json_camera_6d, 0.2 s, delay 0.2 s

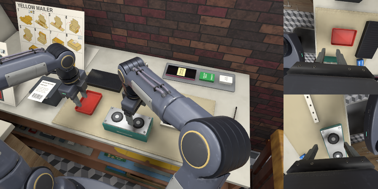R -18 69 733, 4 61 79, -48 70 -52, 88. L -242 20 770, 4 61 79, 32 -75 57, 36. Base. Camera 1542, -4 -61 -79
{"right": {"position": [-0.018, 0.069, 0.733], "rotation": [0.874, 0.362, -0.324, -0.484, 0.703, -0.521], "gripper": 0.088}, "left": {"position": [-0.242, 0.020, 0.770], "rotation": [-0.946, -0.229, 0.230, 0.322, -0.754, 0.572], "gripper": 0.036}, "base": [0.000, 0.000, 0.000]}

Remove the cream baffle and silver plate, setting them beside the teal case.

{"right": {"position": [-0.062, 0.067, 0.734], "rotation": [0.943, 0.240, -0.229, -0.330, 0.753, -0.569], "gripper": 0.088}, "left": {"position": [-0.243, 0.020, 0.771], "rotation": [-0.946, -0.230, 0.230, 0.322, -0.754, 0.572], "gripper": 0.036}, "base": [0.000, 0.000, 0.000]}
